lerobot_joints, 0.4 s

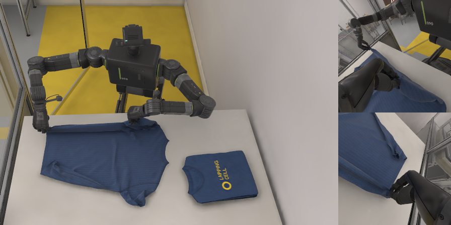R joints 82 70 -57 102 81 -82 14, 502 -371 879, -21 -6 -98, 94 26 -22, 0, tips 15 40 124, 21 54 126, 5 50 125, -13 47 122, -28 49 110. L joints 101 45 -72 108 124 -81 -28, 388 92 954, -18 3 -98, 14 99 0, 0, tips 15 -38 125, 21 -50 125, 2 -48 125, -12 -47 122, -28 -49 109. Torso joints 172. Base. Camera 1601 350 2465, -65 -5 -76, -16 98 8
{"right_j1.pos": 81.6, "right_j2.pos": 70.4, "right_j3.pos": -57.2, "right_j4.pos": 102.1, "right_j5.pos": 81.0, "right_j6.pos": -82.2, "right_j7.pos": 13.6, "right_grip.pos": 0, "right_thumb_x.pos": 15.5, "right_thumb_y.pos": 39.8, "right_thumb_z.pos": 124.4, "right_index_x.pos": 20.9, "right_index_y.pos": 53.6, "right_index_z.pos": 126.3, "right_middle_x.pos": 4.7, "right_middle_y.pos": 50.4, "right_middle_z.pos": 124.9, "right_ring_x.pos": -12.7, "right_ring_y.pos": 47.1, "right_ring_z.pos": 122.1, "right_little_x.pos": -27.7, "right_little_y.pos": 49.2, "right_little_z.pos": 109.6, "left_j1.pos": 100.9, "left_j2.pos": 44.5, "left_j3.pos": -71.7, "left_j4.pos": 107.7, "left_j5.pos": 123.9, "left_j6.pos": -80.8, "left_j7.pos": -28.5, "left_grip.pos": 0, "left_thumb_x.pos": 14.7, "left_thumb_y.pos": -37.6, "left_thumb_z.pos": 125.4, "left_index_x.pos": 21.1, "left_index_y.pos": -49.8, "left_index_z.pos": 125.5, "left_middle_x.pos": 2.0, "left_middle_y.pos": -48.1, "left_middle_z.pos": 125.0, "left_ring_x.pos": -12.4, "left_ring_y.pos": -46.8, "left_ring_z.pos": 121.9, "left_little_x.pos": -27.7, "left_little_y.pos": -49.1, "left_little_z.pos": 109.3, "t1.pos": 171.7, "forward.pos": 0.0, "left.pos": 0.0, "turn_left.pos": 0.0}

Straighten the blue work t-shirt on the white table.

{"right_j1.pos": 84.8, "right_j2.pos": 64.0, "right_j3.pos": -60.2, "right_j4.pos": 94.9, "right_j5.pos": 79.4, "right_j6.pos": -86.1, "right_j7.pos": 12.3, "right_grip.pos": 0, "right_thumb_x.pos": 19.6, "right_thumb_y.pos": 73.3, "right_thumb_z.pos": 107.1, "right_index_x.pos": 19.2, "right_index_y.pos": 31.8, "right_index_z.pos": 116.0, "right_middle_x.pos": 5.0, "right_middle_y.pos": 41.0, "right_middle_z.pos": 120.2, "right_ring_x.pos": -12.7, "right_ring_y.pos": 47.0, "right_ring_z.pos": 122.1, "right_little_x.pos": -27.6, "right_little_y.pos": 49.1, "right_little_z.pos": 109.6, "left_j1.pos": 99.1, "left_j2.pos": 43.3, "left_j3.pos": -71.3, "left_j4.pos": 100.4, "left_j5.pos": 119.5, "left_j6.pos": -82.2, "left_j7.pos": -38.1, "left_grip.pos": 0, "left_thumb_x.pos": 19.6, "left_thumb_y.pos": -75.5, "left_thumb_z.pos": 106.1, "left_index_x.pos": 18.6, "left_index_y.pos": -28.6, "left_index_z.pos": 114.9, "left_middle_x.pos": 4.7, "left_middle_y.pos": -39.4, "left_middle_z.pos": 119.4, "left_ring_x.pos": -12.4, "left_ring_y.pos": -47.1, "left_ring_z.pos": 122.1, "left_little_x.pos": -27.8, "left_little_y.pos": -49.6, "left_little_z.pos": 109.2, "t1.pos": 171.4, "forward.pos": 0.0, "left.pos": 0.0, "turn_left.pos": 0.0}
